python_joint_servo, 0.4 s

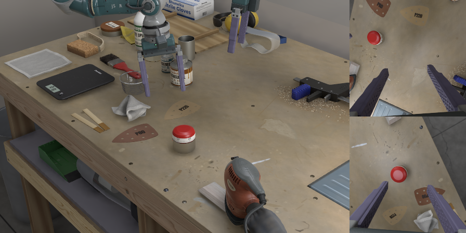R joints -18 54 -8 133 43 -88 -109, 215 -265 189, 12 2 -99, -55 -83 -9, 80. L joints 64 11 -84 107 -112 90 -59, 240 -35 254, -4 -14 -99, -47 87 -10, 80. Torso joints 842. Camera 1281 -1066 885, -68 53 -51, 63 78 -4
right.servo_j([-0.321, 0.943, -0.137, 2.317, 0.746, -1.530, -1.894])
right.gripper.move(0.080)
left.servo_j([1.125, 0.187, -1.467, 1.863, -1.952, 1.566, -1.024])
left.gripper.move(0.080)
torso.move(0.842)

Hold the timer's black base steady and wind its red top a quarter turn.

right.servo_j([-0.321, 0.945, -0.128, 2.328, 0.753, -1.541, -1.890])
left.servo_j([1.128, 0.187, -1.460, 1.869, -1.948, 1.575, -1.021])
torso.move(0.799)
